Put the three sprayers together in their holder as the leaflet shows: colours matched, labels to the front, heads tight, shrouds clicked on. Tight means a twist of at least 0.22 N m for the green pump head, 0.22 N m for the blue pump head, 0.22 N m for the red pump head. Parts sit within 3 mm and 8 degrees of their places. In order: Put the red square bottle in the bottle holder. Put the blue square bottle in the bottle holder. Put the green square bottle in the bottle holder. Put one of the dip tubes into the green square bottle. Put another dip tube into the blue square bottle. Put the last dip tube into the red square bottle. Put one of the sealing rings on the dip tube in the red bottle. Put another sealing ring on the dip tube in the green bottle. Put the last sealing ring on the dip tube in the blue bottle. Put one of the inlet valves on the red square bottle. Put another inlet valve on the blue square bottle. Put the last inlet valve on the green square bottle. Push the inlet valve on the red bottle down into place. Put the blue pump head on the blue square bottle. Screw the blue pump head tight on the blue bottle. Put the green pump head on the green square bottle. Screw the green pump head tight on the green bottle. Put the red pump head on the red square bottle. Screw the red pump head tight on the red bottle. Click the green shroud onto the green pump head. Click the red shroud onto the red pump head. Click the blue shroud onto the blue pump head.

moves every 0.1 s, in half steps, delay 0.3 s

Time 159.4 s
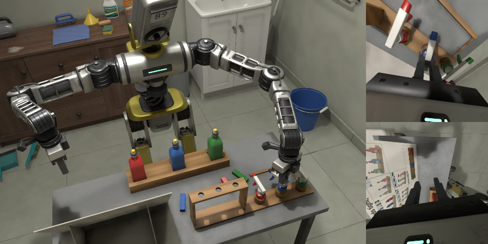C542 R387707429501600500448500586034e344672484 L583749441502600497577500564013e579682514

L424446524501470502500e511474517
L399462533501462502500
L387470535501458502500
L386468533502456504500
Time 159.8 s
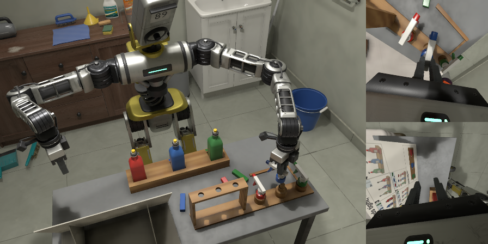C542 R387708429501600500448500586034e344672484 L576736443502600497570500571013e581676517

L386468533502454504500
L384468534501454502500
L384470534501456502500e484486470
L385470536502456504500e479484461
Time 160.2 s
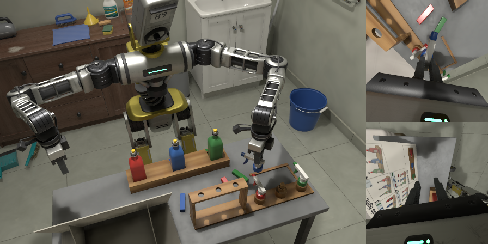C542 R387707429501600500448500586034e344672484 L553729450502600498545501589013e581675516

L385468536502456504500e471486456
L384468534501456502500e462484448
L386468533501456502500e456480444
L386470533501454502500e450480443
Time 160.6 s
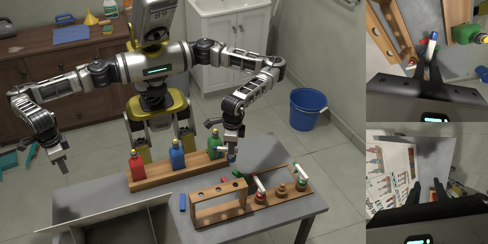C542 R387708429501600500448500586034e344672484 L528722458502600499513501599013e576672509

L386468533501454502500e439478440
L387468535501456502500e428474439
L391470535501458502500e427472446
L398474531501460502500
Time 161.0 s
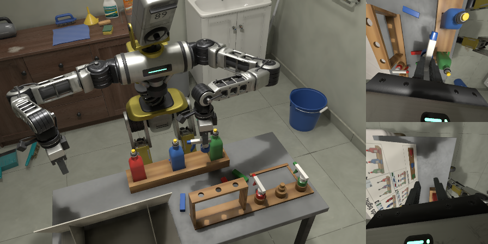C542 R387707429501600500448500586034e344672484 L504715465501600499481501598013e565667496

L418488525501466502500
L439502518501476502500
L466514509499486503500
L488520502
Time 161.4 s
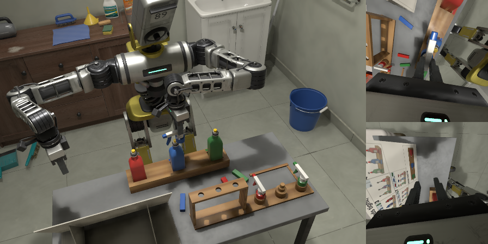C542 R387708429501600500448500586034e344672484 L481709472501600500453500588013e549662486

L498516501
L500508500
hold
L502502499
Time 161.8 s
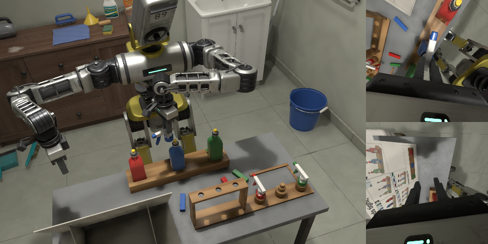C542 R387707429501600500448500586034e344672484 L475713474500600500445500583013e546663484

hold
L500500500
hold
hold
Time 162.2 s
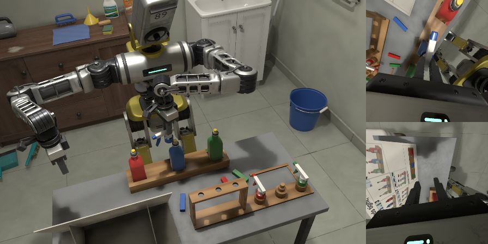C542 R387707429501600500448500586034e344672484 L475713474500600500445500584013e546663485

L514500504503500496500
L524504507504500495500
L527512508504500495500
L523520508
L514522504
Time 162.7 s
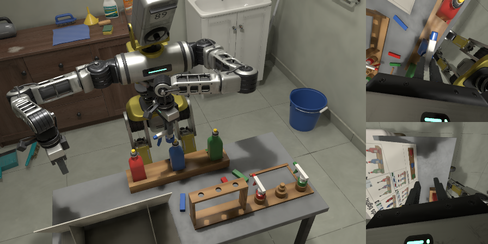C542 R387708429501600500448500586034e344672484 L478713475502600501445500584013e548664485

L503518501
L500510500
hold
hold
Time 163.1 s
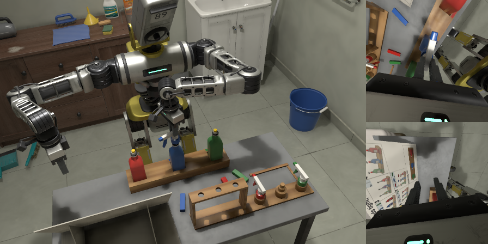C542 R387707429501600500448500586034e344672484 L481718476503600502445500584013e550666486

hold
L499502498
L499504498
L500506500
L500508500
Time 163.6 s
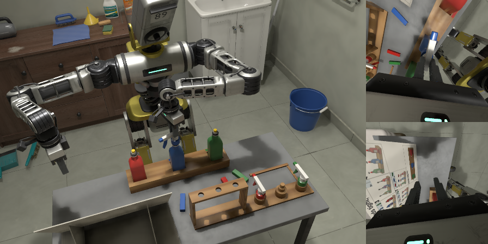C542 R387707429501600500448500586034e344672484 L481718476503600502445500584013e550666486

L498510501
L498510501
L498508501
L500510500
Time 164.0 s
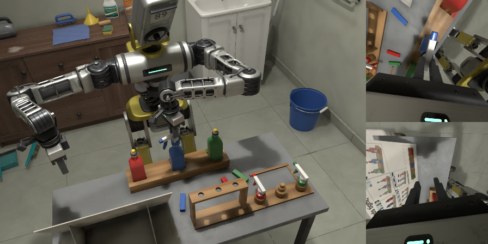C542 R387707429501600500448500586034e344672484 L481720476503600502445500584013e550667486

L500510500
L501510502
L500510500
L500508500
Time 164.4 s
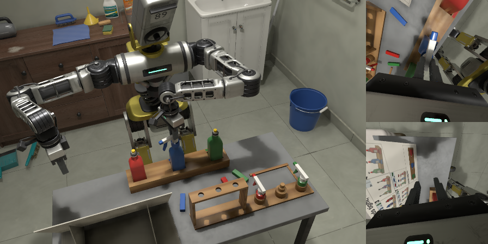C542 R387707429501600500448500586034e344672484 L480722476503600502445500584013e550668486

hold
hold
L500504500500522500500
L500506500500546500500
L500506500500560500500
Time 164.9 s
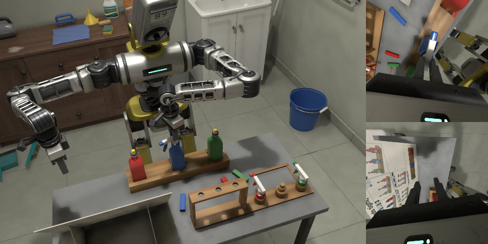C542 R387707429501600500448500586034e344672484 L480723476503600502445500584013e550669486

L501506502500564500500e500498500
L501506502500558500500
L501506502500546500540
L500506500500528500540
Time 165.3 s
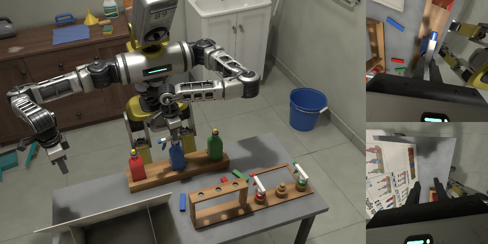C542 R387707429501600500448500586034e344672484 L480723476504600501475500597013e550669486

L500506500500512500540
L500506500500502500540
L500506500500500500540
L500500500500500500529
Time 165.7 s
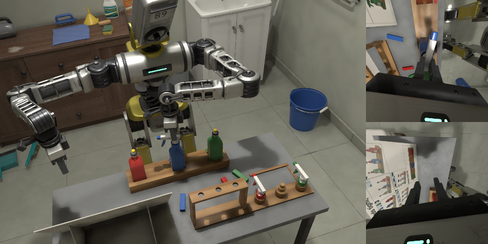C542 R387708429501600500448500586034e344672484 L480723476504600500502500600013e550669486

hold
hold
hold
hold
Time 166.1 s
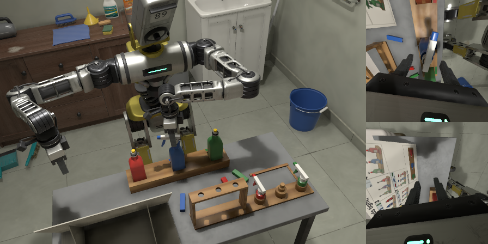C542 R387707429501600500448500586034e344672484 L480724476504600500503500600074e550669486

L500482500
L501464497500496500500
L510468481498474501500
L519482460499448503500
L528494443499430503500
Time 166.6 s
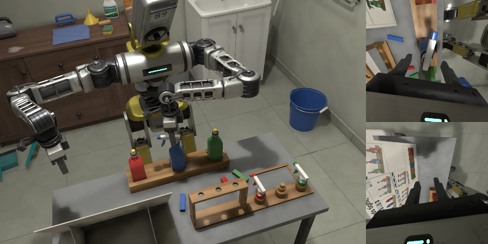C542 R387707429501600500448500586034e344672484 L480720476504600500502500600074e550667486

L530500438497420504500
L521508443497422504500
L507514455499434503500e500500500
L481524483499460503500
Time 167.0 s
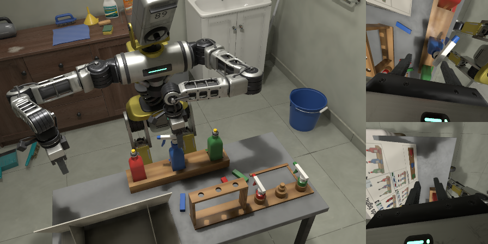C542 R387707429501600500448500586034e344672484 L485718465502600500456500590074e553667488

L458528511
L457520533
L470508544
L488500552500500500500
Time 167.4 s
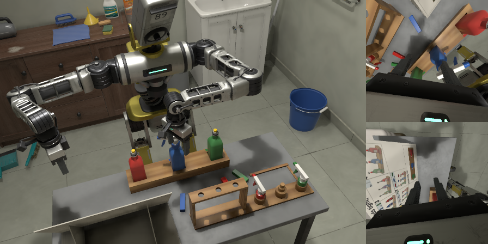C542 R387707429501600500448500586034e344672484 L481723462500600500430500571074e550668486

L501500556
L517500552
L531500544
L545500532
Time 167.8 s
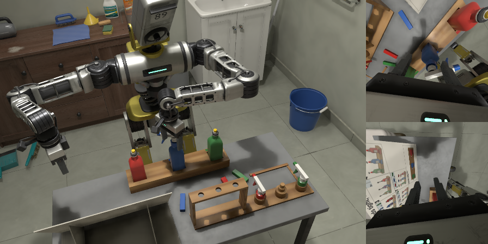C542 R387708429501600500448500586034e344672484 L479723472500600500429500571074e550669486

L552500519
L554500502
L552502487
L546502472
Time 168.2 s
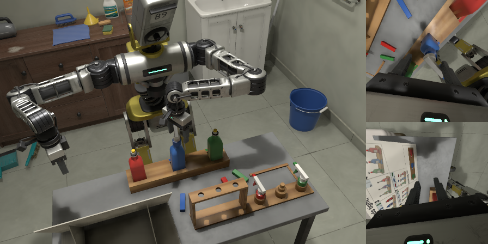C542 R387707429501600500448500586034e344672484 L489723479500600500430500571075e559669491

L539500458
L522500449e501492502
L508500443e487496489
L489500447e474500478
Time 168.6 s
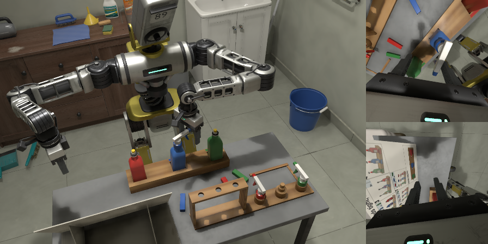C542 R387707429501600500448500586034e344672484 L497724473500600501430499571075e566670497

L476500452e467500473
L463502461e460498469
L453500473
L446500489
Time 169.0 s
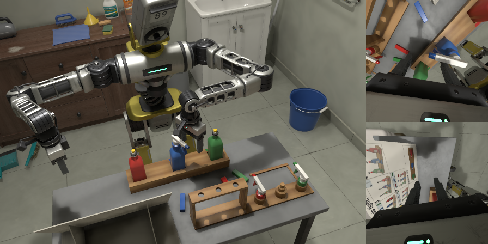C542 R387708429501600500448500586034e344672484 L496724462500600501430499571074e561669493

L443500504
L447500520
L457500533
L470500546
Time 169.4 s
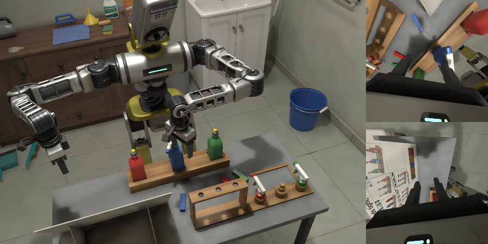C542 R387707429501600500448500586034e344672484 L484724460500600500430500571074e552669487

L485500552
L500500555
L514500554
L531500547
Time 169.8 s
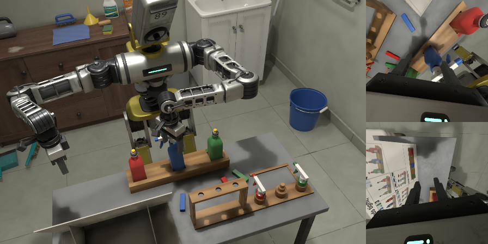C542 R387708429501600500448500586034e344672484 L478724468500600500430500571074e549669485

L538502536
L520502516
L496500497e496494497
L482500487e480490488
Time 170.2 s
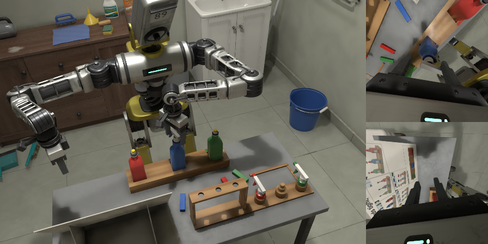C542 R387707429501600500448500586034e344672484 L485724478500600500429500571074e555670489

L478500489500500500460e477494487
L485500494500500500460e484500491
L495500498500500500460
L500500500500500500470
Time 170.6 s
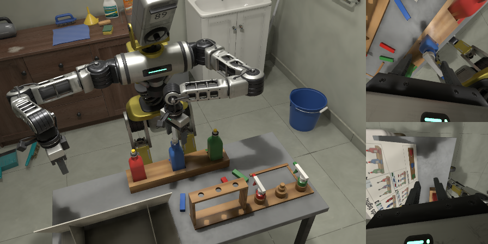C542 R387708429501600500448500586034e344673484 L481724476500600500430500571051e553669487

hold
hold
hold
hold
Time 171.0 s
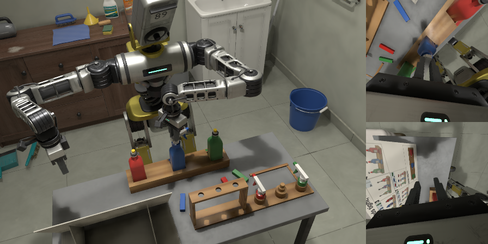C542 R387708429501600500448500586034e344672484 L481724476500600500430500571013e552669487

L500500500500522500500
L500500500500548500500
L500500500500562500500
L500500500500566500500
L500500500500558500500
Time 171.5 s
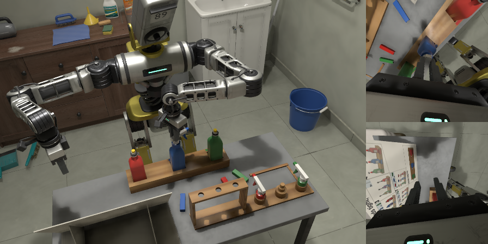C542 R387707429501600500448500586034e344672484 L481724476500600500438500578013e552669487

L500500500500548500500
L502500499500530500500
L502500499
hold
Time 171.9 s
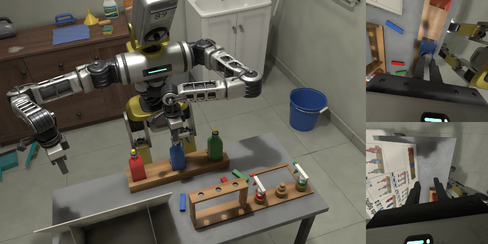C542 R387707429501600500448500586034e344672484 L481724476500600500476500597014e552670487

hold
L500500500500496500500
L500500500498488501500
L500500500498484501500
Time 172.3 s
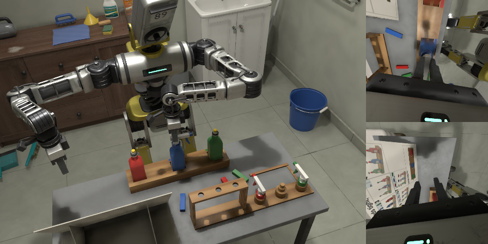C542 R387708429501600500448500586034e344672484 L481724476500600501483500599014e552670487

L503500501500486500500
hold
hold
L500500500
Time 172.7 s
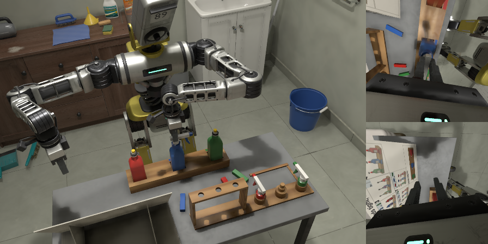C542 R387708429501600500448500586034e344672484 L481724476500600500474500597013e552670487

hold
L500500500500500500527
hold
hold
hold
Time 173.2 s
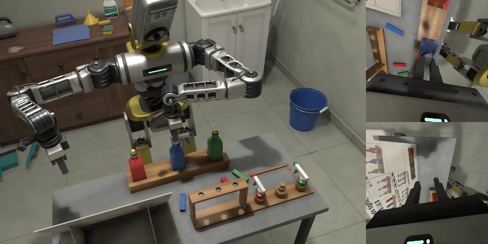C542 R387708429501600500448500586034e344672484 L481724476500600500473500596030e552670487

L500496500
L500482500
L502464499500498500500
L512444498499488498500
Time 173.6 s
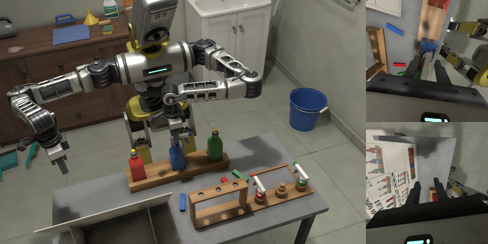C542 R387707429501600500448500586034e344672484 L481724476500600500473500596040e552670487

L527436494500472500500e521456518
L553460489500448500500
L576494481500426500500
L587518480502416499500
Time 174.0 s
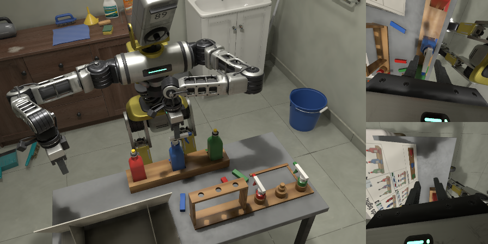C542 R387707429501600500448500586034e344672484 L485712475500600499459500591040e554664489

L590526480501414502504
L590528480500414500500
L590528480500412500500
L590528480500412500500
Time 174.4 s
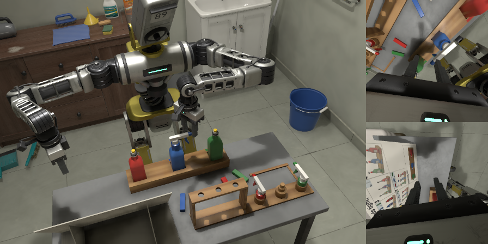C542 R387708429501600500448500586034e344672484 L501715471499600500418499557044e568665499

L590528480500414500500e540508556
L590528480500414500500
L589526479500412500503
L589526479500412500500
